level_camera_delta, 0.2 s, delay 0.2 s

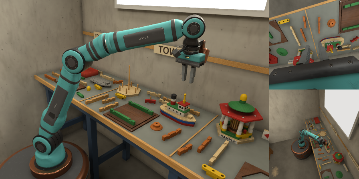R 245 296 821, 6 100 6, -72 0 70, 26. Base. Camera 636, 1 40 92, 100 -4 0

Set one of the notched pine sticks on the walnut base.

R594534447500500500500
